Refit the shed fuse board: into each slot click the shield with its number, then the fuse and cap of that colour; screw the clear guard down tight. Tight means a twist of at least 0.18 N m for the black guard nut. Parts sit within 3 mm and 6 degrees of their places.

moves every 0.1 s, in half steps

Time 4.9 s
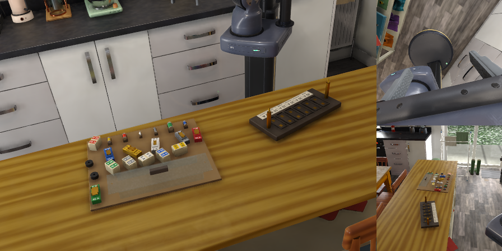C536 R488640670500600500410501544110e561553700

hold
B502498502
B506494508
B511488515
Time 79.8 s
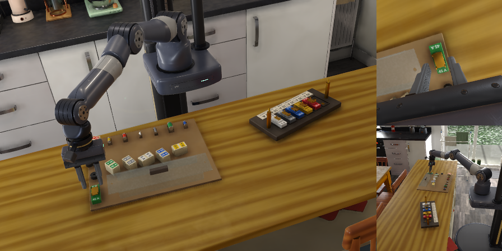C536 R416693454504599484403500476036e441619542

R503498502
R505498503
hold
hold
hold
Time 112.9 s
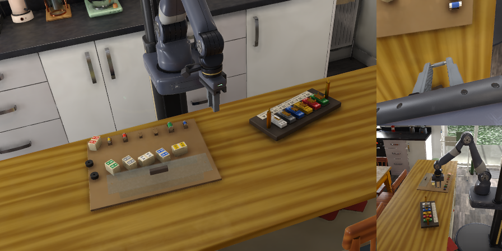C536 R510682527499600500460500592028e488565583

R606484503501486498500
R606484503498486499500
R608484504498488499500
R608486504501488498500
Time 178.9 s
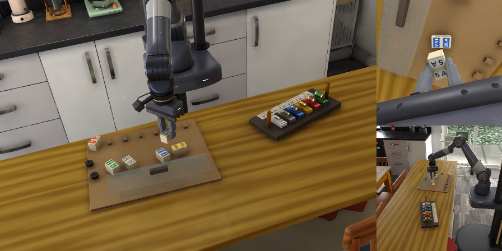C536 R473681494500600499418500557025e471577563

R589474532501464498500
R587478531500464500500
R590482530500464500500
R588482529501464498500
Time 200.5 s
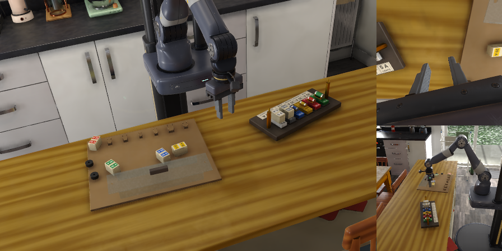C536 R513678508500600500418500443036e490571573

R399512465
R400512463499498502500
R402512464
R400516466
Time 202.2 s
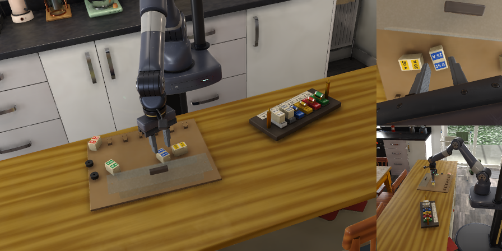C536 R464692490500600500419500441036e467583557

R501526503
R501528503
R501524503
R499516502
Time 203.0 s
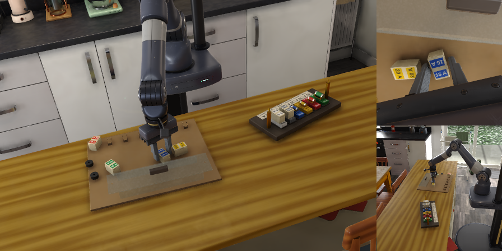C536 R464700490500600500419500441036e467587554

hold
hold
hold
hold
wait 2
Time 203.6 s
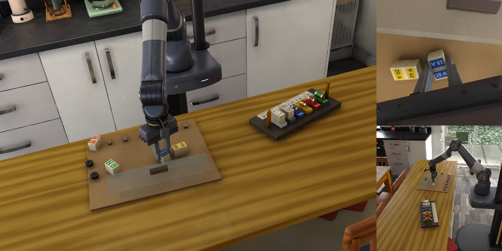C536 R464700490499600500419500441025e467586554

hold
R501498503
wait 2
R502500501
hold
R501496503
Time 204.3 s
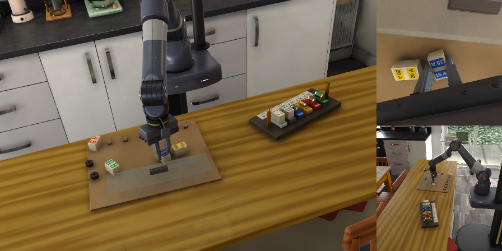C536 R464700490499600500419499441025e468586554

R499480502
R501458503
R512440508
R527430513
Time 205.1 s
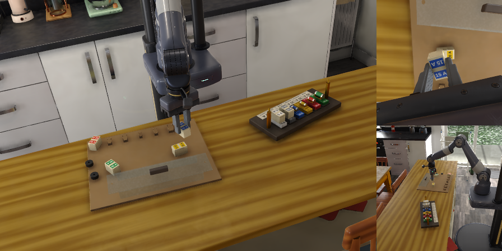C536 R484680498499600500418499442025e476574566

R601480540
R602484541
R604488542499502497500
R602490541
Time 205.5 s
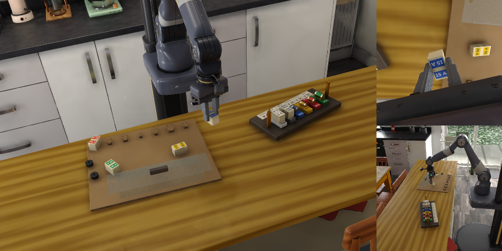C536 R507677507500600499418499443025e486571573

R602490541501502498500
R603490544
R603490544500502500500
R602490541
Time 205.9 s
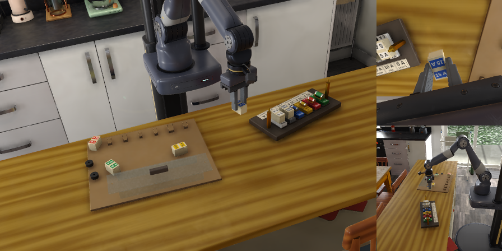C536 R530675516499600500417499444025e495570577

R601490540501502498500
R601490543
R601492543
R602496541498502499500
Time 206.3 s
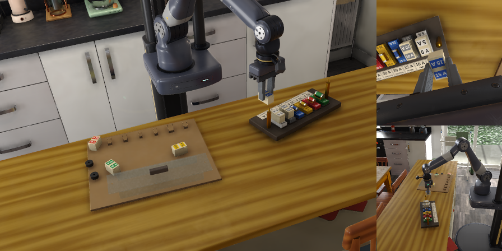C536 R553673525499600500417499445025e506572581

R602504541
R600512541
R586522537501500498500
R565532528
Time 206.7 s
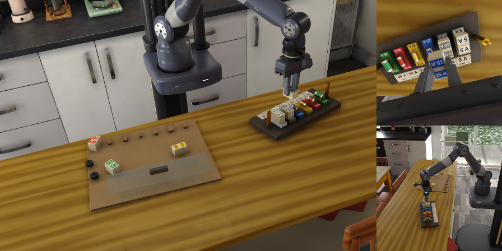C536 R574677533499600500416499446025e517578582

R540536516
R516534508
R503522502
R499510502
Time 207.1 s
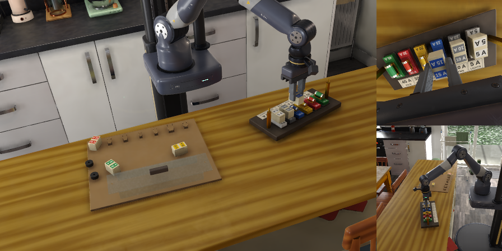C536 R578684535500600500416500446025e522582581

hold
hold
R497498501
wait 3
R497498501
R496498499
hold
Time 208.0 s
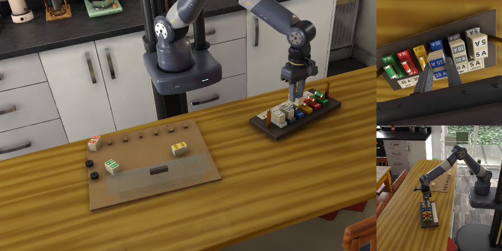C536 R577684535500600500416500446025e522582581

hold
hold
R496510502
R496520502
R497526501
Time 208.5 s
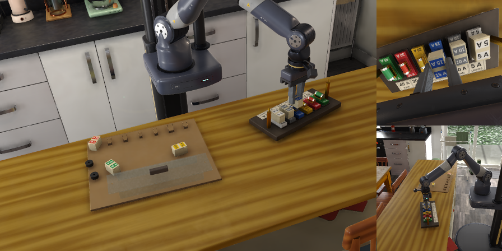C536 R577687535500600500416500446025e523583581

R497524501
R497520501
R497516501
R497512501
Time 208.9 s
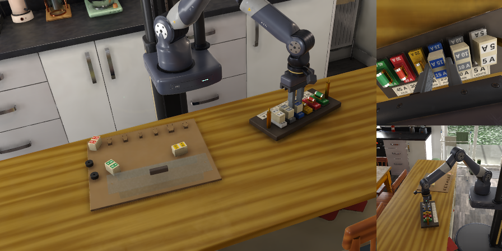C536 R577692535499600500416500446025e524585579

R497508501
hold
hold
R498514503
R498524503
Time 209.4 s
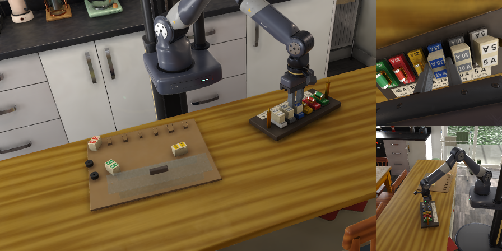C536 R577693535500600499416499446025e525586579

R498530503
R498534503
hold
hold
R498522503
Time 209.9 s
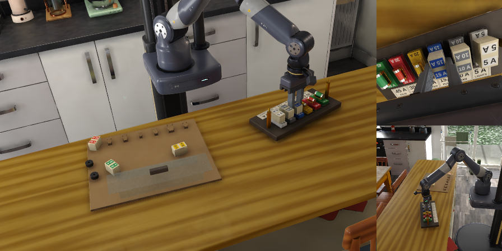C536 R577693534500600500416499446025e525586579

R498510503
R498502503
R498496503
R498494503
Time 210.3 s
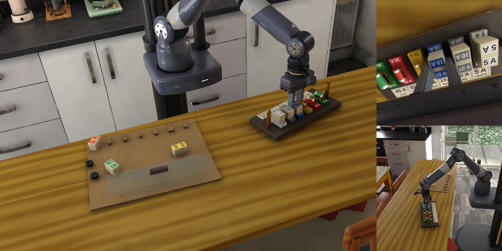C536 R577693534499600500416499446025e524586579

hold
hold
R498494503501498498510
R498494503501498498505
hold
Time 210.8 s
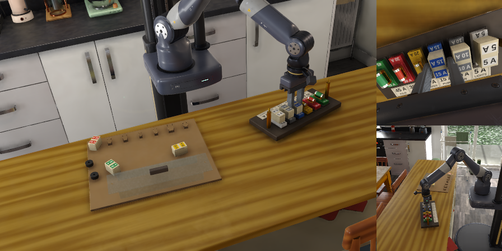C536 R577692535500600500417500445030e524585579

hold
R498488499
R497472501
R489456498500506500500
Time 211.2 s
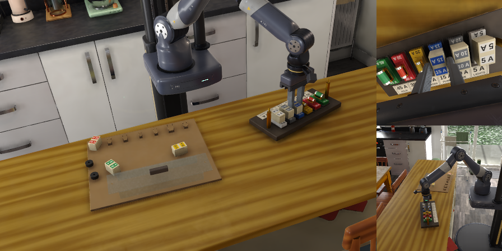C536 R577689535500600500417500445030e523584580

R476446494500514500500
R457448486500522500500
R439460479500530500500
R432474477500534500500
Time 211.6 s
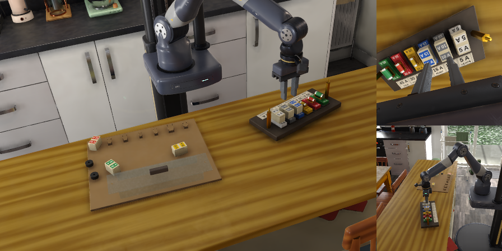C536 R569679532500600500409500459030e516577581

R428482474500536500500
R428488474500536500506
R428494474500536500500
R430496476500536500500
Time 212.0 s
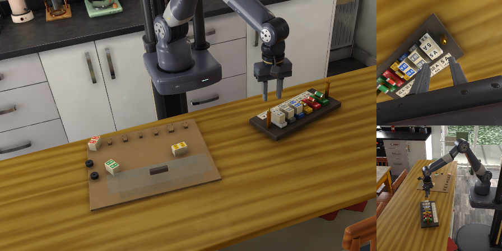C536 R553677526500600500401500485036e508573580

R430498476500536500500
R428500474499536502500
R428500474499534502500
R430500476500534500500
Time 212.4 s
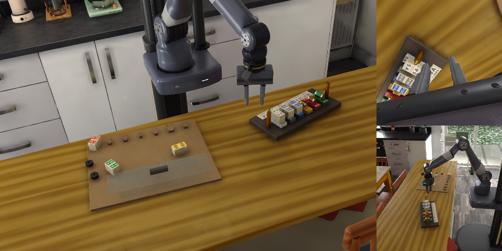C536 R538677520500600500401500513036e500571579

R430502476500536500500
R430502476500536500500
R430502476500536500500
R428502474500536500500
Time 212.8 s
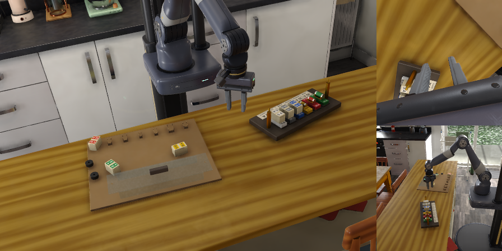C536 R523677514500600500408500540036e494570576

R428502474499536502500
R430502476499536502500
R432502477500534500500
R430504476500534500500
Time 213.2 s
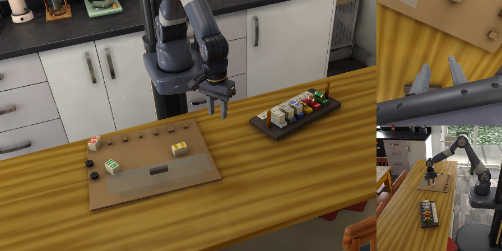C536 R508678509500600500422500563036e487570573

R430506476500536500500
R430508476499536502500
R429512477499536502500
R432516477500536500500
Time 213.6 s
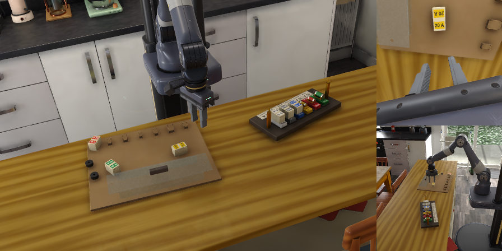C536 R493680503500600500443500582036e481572570

R432520477500534500500
R439528479499526502500
R449536483499514502500
R464538489500506500500
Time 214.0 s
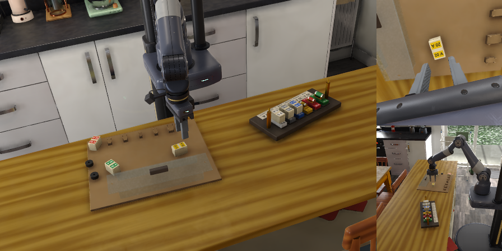C536 R479687498500600500460499592036e475576564

R482534495
R496522499
R499508502
hold
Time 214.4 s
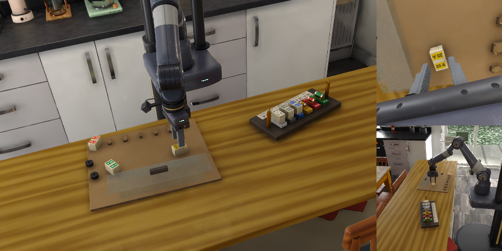C536 R477692497500600501461499592036e474579561

hold
hold
hold
R501498503
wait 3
R500512500
R500526500498500499500
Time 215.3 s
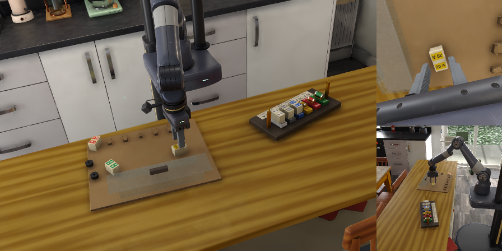C536 R477694497500600500461500592036e474579560

R500530500
R501526503
R501518503
R499512502
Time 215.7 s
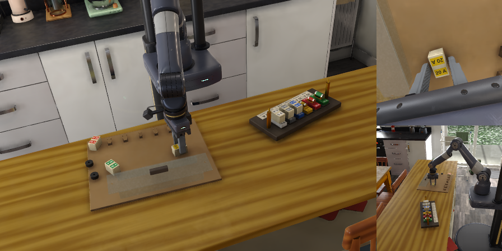C536 R477699497500600500461500592036e474582558

R499508502
R499504502
hold
hold
R499498502500500500463
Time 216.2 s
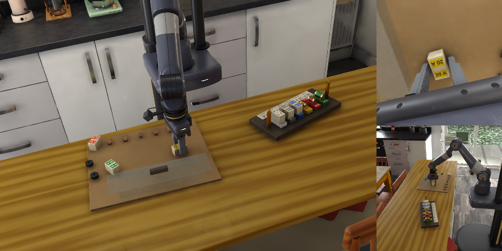C536 R477700497500600500461500592036e474582557

hold
hold
hold
hold
hold
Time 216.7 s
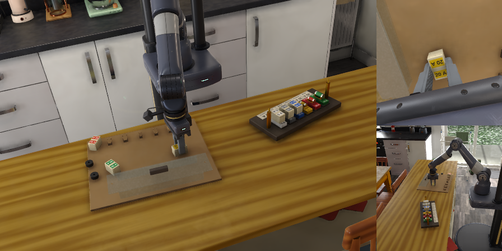C536 R477700497500600500461500592025e474582557

R501480503
R505458503500498500500
R526442512500488500500
R549436520500476500500
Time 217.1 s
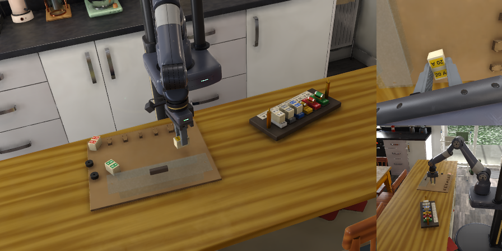C536 R481691499500600500455500589025e475578561

R567442529500468500500
R575456532500464500500
R579466533500462500500
R579472533500462500500
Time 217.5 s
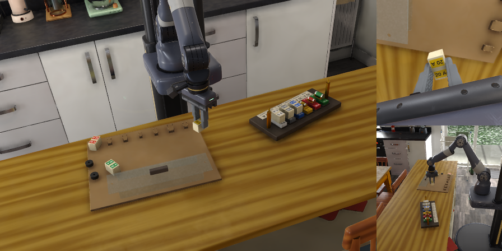C536 R498681505500600499432500574025e482572570

R577478532500462500500
R579480533501462498500
R579482533501462498500
R577484532500462500500
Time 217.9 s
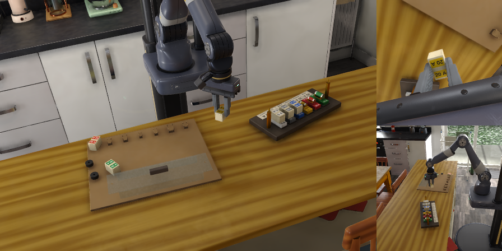C536 R516677512500600499414500551025e489570575

R579484533500462500500
R576484533501462498500
R576484533501462498500
R577484532500462500500
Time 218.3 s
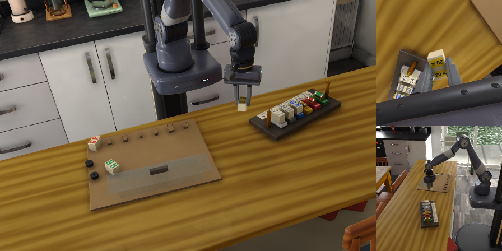C536 R533674519500600500403500523025e496569579

R579486533500462500500
R577486532500464500500
R577484532501464498500
R577484532501462498500
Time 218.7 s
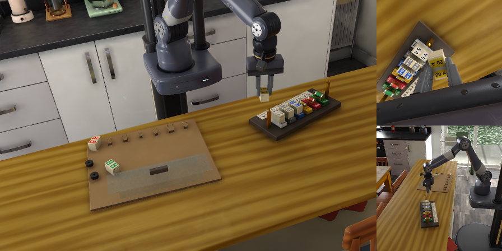C536 R551671526500600500400500495025e504570582

R576488533500462500500
R576492533500462500500
R576494533501462498500
R577498532501462498500
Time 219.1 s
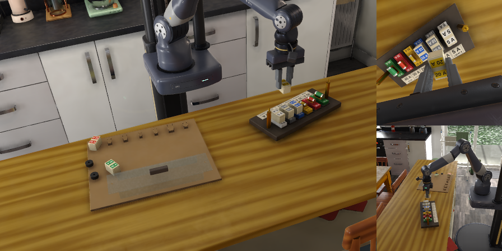C536 R568670533500600500406500466025e512573585

R577510532500462500500
R573520531498466499500
R562536526501476498500
R548550522501488498500
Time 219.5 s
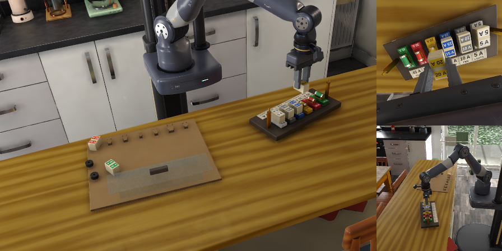C536 R583676539500600500416500446025e522579585

R527552513
R508540505
R499522502
R499510502
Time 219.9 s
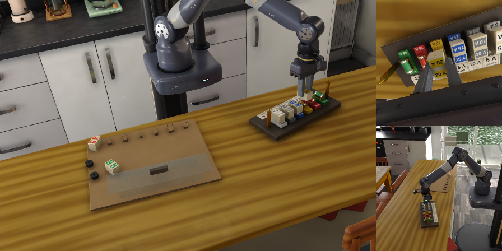C536 R586684540500600500416500446025e526584584

hold
hold
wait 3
R496498499
hold
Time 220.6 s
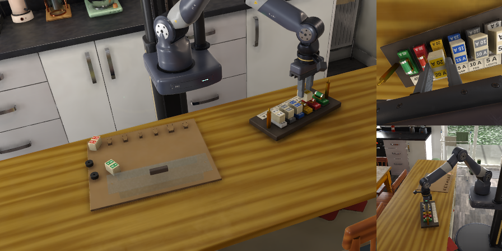C536 R586684540500600500416500446025e526584583

hold
hold
R497508501
R496520502498500499500
R496526502
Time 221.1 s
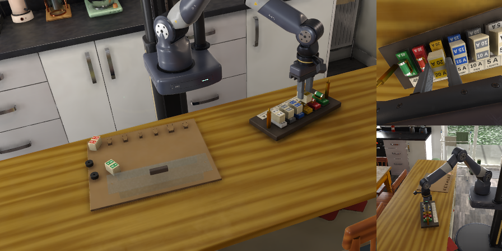C536 R586687540500600500416500446025e527585583

R497524501
R497520501
R497516501
R497512501
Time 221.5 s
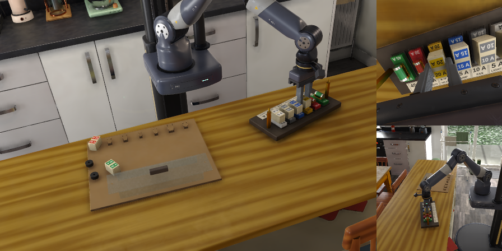C536 R586691540501600500416500446025e528587582

R497508501
hold
R499502502
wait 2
R497514501
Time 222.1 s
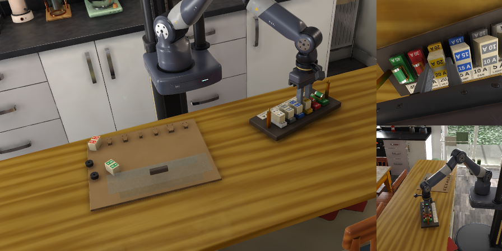C536 R586692540501600499416500446025e529587582

R497526501
R497532501
R499536502
hold
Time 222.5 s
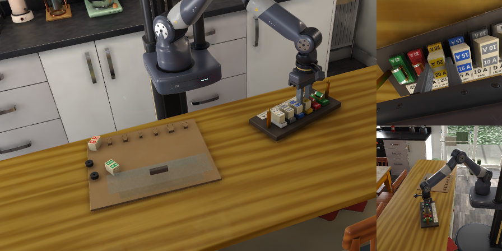C536 R586693540501600499416500446025e529588581

R499534502
R499522502
R499510502
R499502502
R499496502
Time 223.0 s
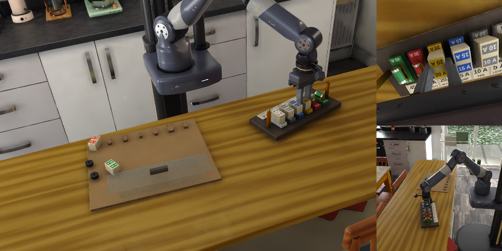C536 R586693540501600500416500446025e529587582

R499494502
hold
hold
R499494502498500499510
